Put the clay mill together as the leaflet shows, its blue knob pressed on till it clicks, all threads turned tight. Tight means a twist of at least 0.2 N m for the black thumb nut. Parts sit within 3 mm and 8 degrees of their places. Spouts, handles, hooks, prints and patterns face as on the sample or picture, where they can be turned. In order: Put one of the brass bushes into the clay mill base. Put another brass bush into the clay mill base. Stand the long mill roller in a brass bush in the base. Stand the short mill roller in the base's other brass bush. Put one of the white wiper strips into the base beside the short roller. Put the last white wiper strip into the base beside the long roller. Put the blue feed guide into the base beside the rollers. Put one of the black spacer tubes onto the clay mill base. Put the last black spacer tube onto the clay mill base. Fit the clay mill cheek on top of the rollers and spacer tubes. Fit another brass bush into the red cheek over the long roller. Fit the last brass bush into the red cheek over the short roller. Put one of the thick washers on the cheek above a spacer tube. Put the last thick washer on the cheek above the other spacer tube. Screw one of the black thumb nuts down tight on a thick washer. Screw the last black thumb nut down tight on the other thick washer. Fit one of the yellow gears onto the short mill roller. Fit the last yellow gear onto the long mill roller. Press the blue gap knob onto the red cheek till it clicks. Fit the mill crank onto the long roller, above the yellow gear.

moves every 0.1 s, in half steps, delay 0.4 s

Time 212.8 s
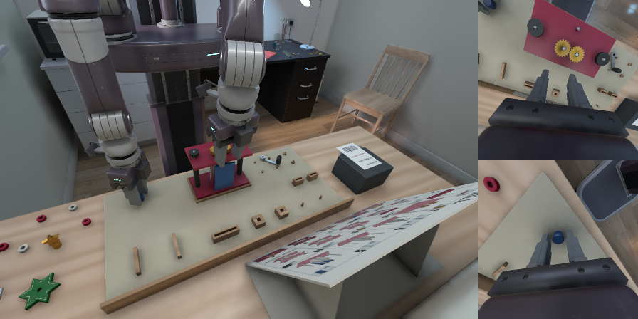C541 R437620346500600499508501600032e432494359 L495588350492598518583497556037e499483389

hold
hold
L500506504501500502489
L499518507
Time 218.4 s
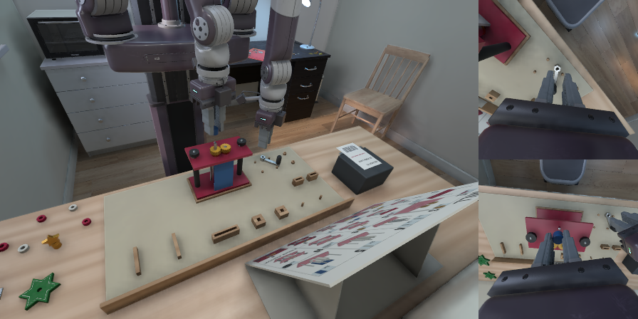C541 R486580370500600500575500566021e454464391 L523608394500600500545500589020e519480403

hold
R498500501 L500500500500500500500
R496508502 L499504498
R496514502e505506496 L497512499e498516505
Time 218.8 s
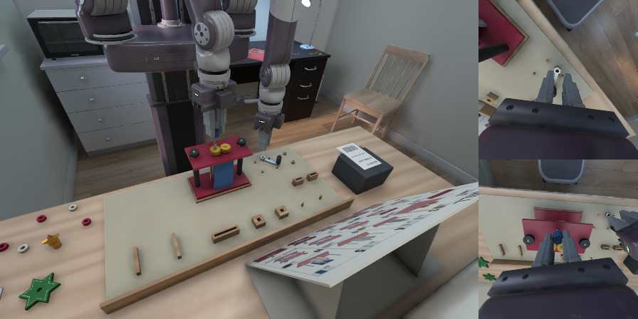C541 R486581371500600500576500565021e455465390 L522609394500600500545500589020e519482403

R496518502 L497526499
R498518501 L498536501
R498516501 L498540501
R498512501 L498538501
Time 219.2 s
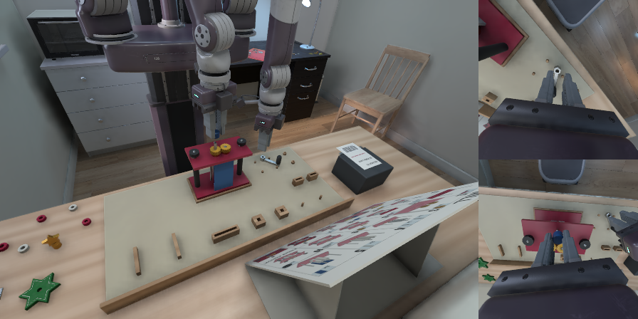C541 R486583371500600500576500565021e456466390 L522610394500600500544500590020e520483403

R498510501 L498530501
R499512503 L499518503
R499520503 L499508503
R498518501
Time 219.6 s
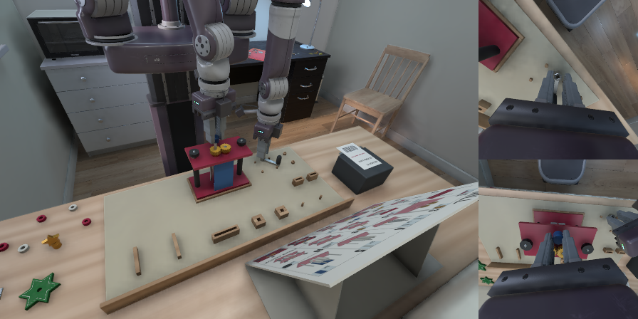C541 R486586371500600500576500565021e458468389 L522618394500600501544500590020e520490401

R498518501
R498522501
R498522501
hold
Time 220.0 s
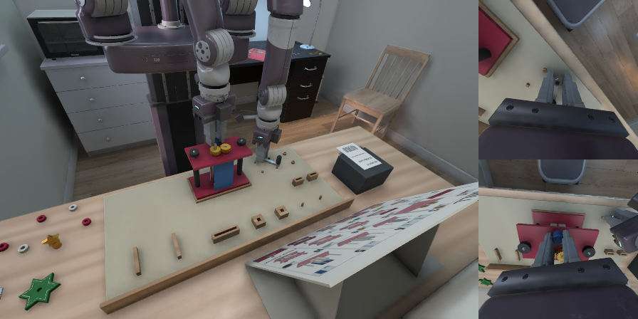C541 R486589371500600500576500565021e459470388 L522622394500600500544500590020e520495401

hold
hold
hold
hold
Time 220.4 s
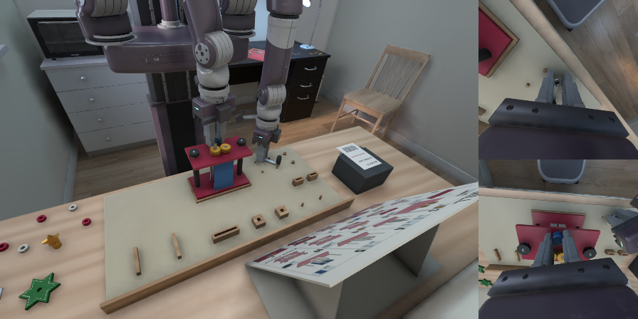C541 R486590371500600499576500565021e459471388 L522622394500600500544500590020e520495401

L501500497
hold
L501500497
hold
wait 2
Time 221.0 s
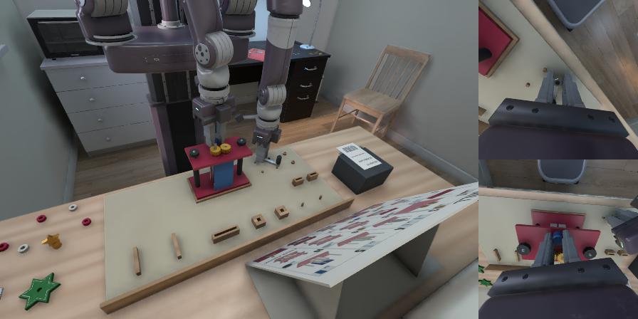C541 R486590371500600499576500565021e459471388 L522622394500600500544500590020e520495401

R499510503
R499506503
R499500503
R499496503
hold
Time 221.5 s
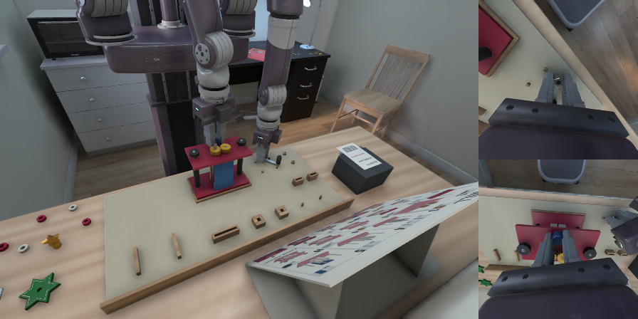C541 R486590371500600499576500565021e459471388 L522622394500600500544500590020e520495401

hold
hold
R499496503500500500540 L499498503500500500480
R499496503500500500540
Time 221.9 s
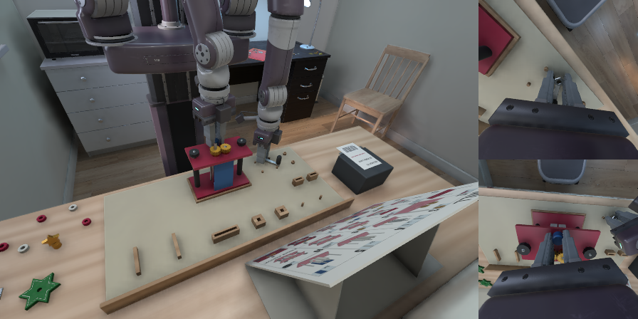C541 R486590371500600500576500565021e459471388 L523622393500600500544500590020e520495401

R499496503500500500540
R498498501500500500523 L498500501
hold
hold
R498498501 L498498501
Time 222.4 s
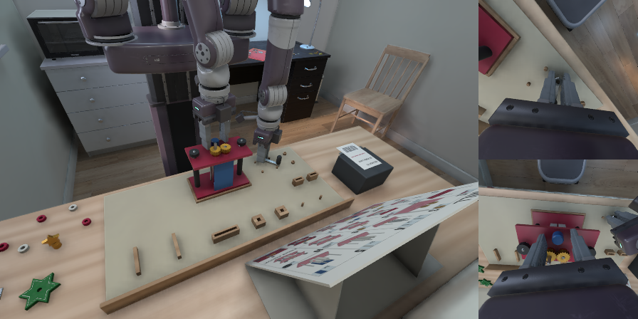C541 R486589371500600499576500565061e459471388 L523622394500600500544500590016e520495401

R496488502 L498488501
R496474502e493492503 L498472501e500474496
R491450495 L498452501
R481434487500498500500 L496434500
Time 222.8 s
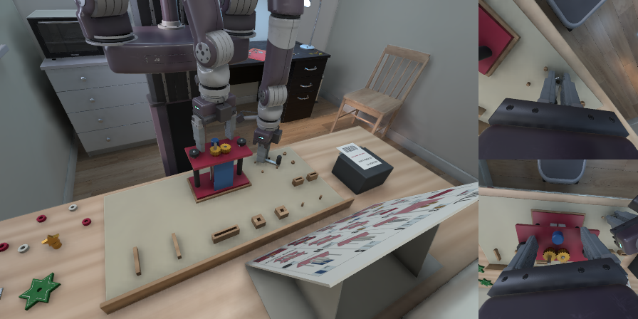C541 R486589371500600500576500565084e459471388 L523622393500600500544500590016e520495401

R457444467500494500500 L489416496500504500500
R441464450500492500500 L485408491500506500500
R450486456501494502500 L486430489500506500500
R468498472501496502500 L487462490502506499500
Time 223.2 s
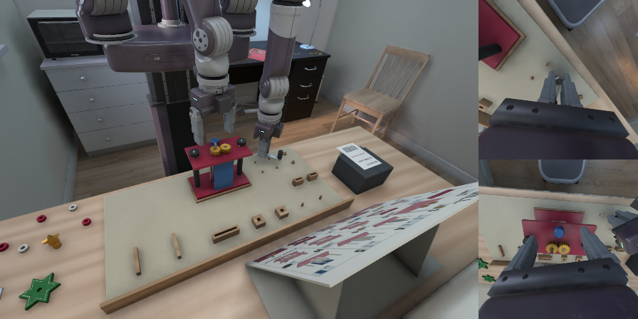C541 R485582370500600499576500565084e456467389 L523614393500600500544500590016e520489401

R479504481 L490476491502506499500
R480504485498498501500 L490476491500506500500
R478504485 L489474490498506501500
R478502485498498501500 L486476493498504501500
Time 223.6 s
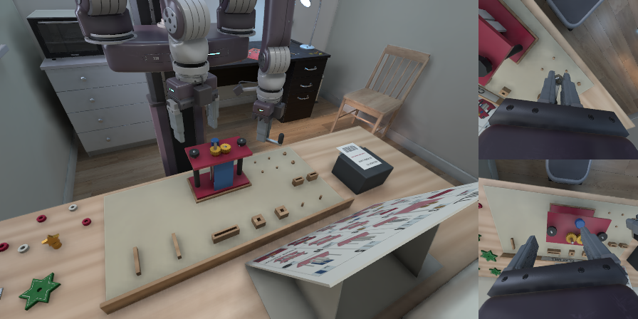C541 R475576361500600500572500569084e447460387 L520599391500600500548500588016e516474407

R478502485500496500500 L486476493501504502500
R472506477500496500500 L484472488502510499500
R453510457500494500500 L466458467501520497500
R433518442500492500500 L443448451500530500500
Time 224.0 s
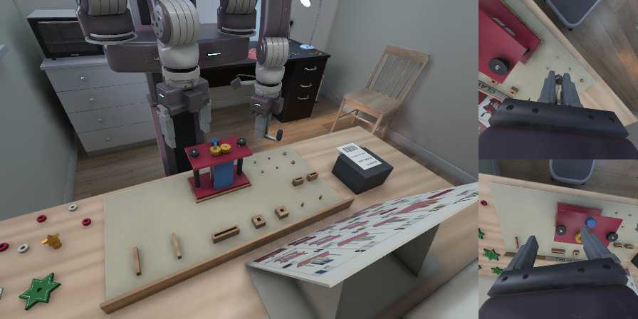C541 R471577357500600500571500570084e445461384 L518594389500600499552500586016e513469408

R424526437498490501500 L429450437500536500500
R429540442498490501500 L425458433500538500500
R445562454498494501500 L425464434501538502500
R463578470498496501500 L428470436499538503500
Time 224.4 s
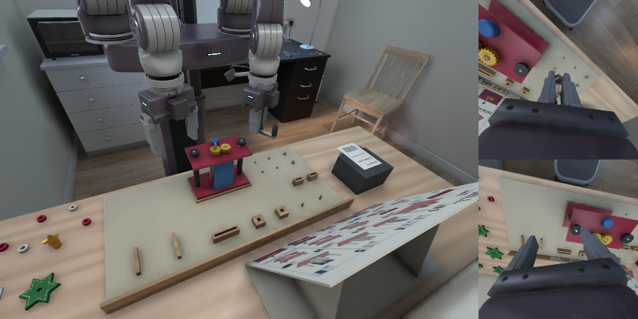C541 R464578350500600500568500573084e442462380 L512586384501600500561499580016e508465409

R484578488 L437476442499534503500
R495566498 L449486454498528501500
R499548503 L466500471498518501500
R500528504 L480508485500510500500
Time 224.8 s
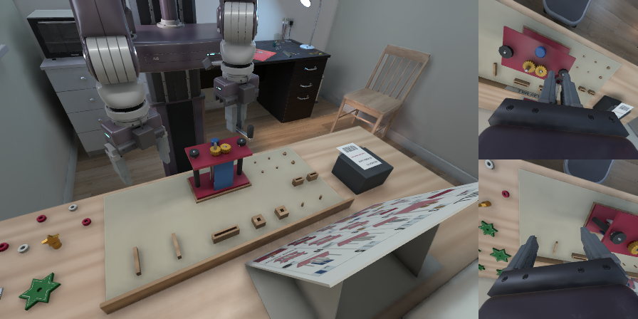C541 R450590338500600500564500577084e436469369 L496578370501600500580499560016e498462408

R502512504
L498500501
L501498502498500501500
hold
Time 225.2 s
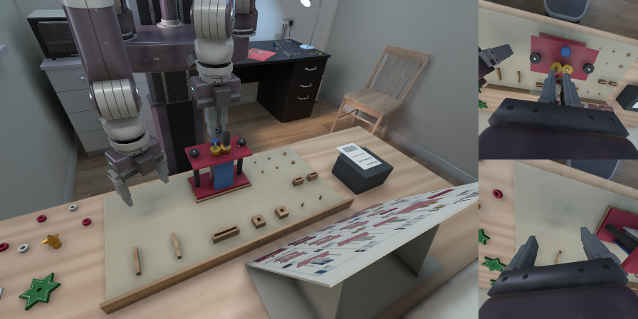C541 R449603337500600500563500577084e437481362 L487576361501600500590499545016e491464405

hold
hold
hold
L500498504
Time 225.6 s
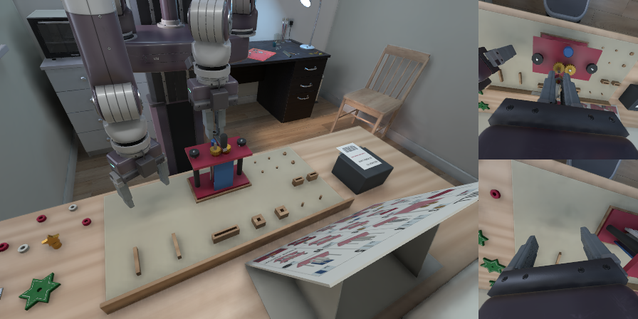C541 R449604337500600499564500577084e438482362 L486577360501600500590499543016e491465404

L501498506
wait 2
L501506502500502500500
L501514502500504500500
L501518502498504501500
